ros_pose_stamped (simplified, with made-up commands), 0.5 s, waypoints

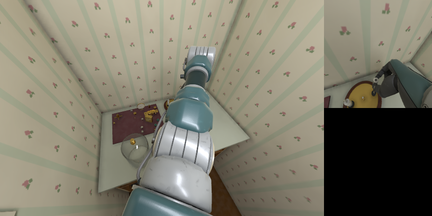R 139 -823 185, 49 -3 -87, -8 -100 -2, 4, tips 16 33 124, 16 58 125, 7 45 63, -10 42 56, -22 42 51. Base. Head -73 49. Camera 74 -83 790, 20 -63 -75, -95 -30 0
pose: {position: {x: 0.1388, y: -0.8232, z: 0.1846}, orientation: {x: 0.966, y: -0.042, z: 0.256, w: 0.002}}
gripper: {position: 0.0039}
thumb: {thumb_x: 0.0155, thumb_y: 0.0328, thumb_z: 0.1237}
index: {index_x: 0.0160, index_y: 0.0581, index_z: 0.1251}
middle: {middle_x: 0.0066, middle_y: 0.0453, middle_z: 0.0629}
ring: {ring_x: -0.0104, ring_y: 0.0421, ring_z: 0.0561}
little: {little_x: -0.0221, little_y: 0.0420, little_z: 0.0512}
base: {forward: 0.0000, left: 0.0000, turn_left: 0.000}
head: {pan: -1.266, tilt: 0.850}

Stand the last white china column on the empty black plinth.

pose: {position: {x: 0.1391, y: -0.8237, z: 0.1751}, orientation: {x: 0.966, y: -0.041, z: 0.255, w: 0.002}}
gripper: {position: 0.0000}
thumb: {thumb_x: 0.0178, thumb_y: 0.0480, thumb_z: 0.1186}
index: {index_x: 0.0188, index_y: 0.0427, index_z: 0.1191}
middle: {middle_x: 0.0066, middle_y: 0.0450, middle_z: 0.0628}
ring: {ring_x: -0.0106, ring_y: 0.0423, ring_z: 0.0557}
little: {little_x: -0.0216, little_y: 0.0416, little_z: 0.0512}
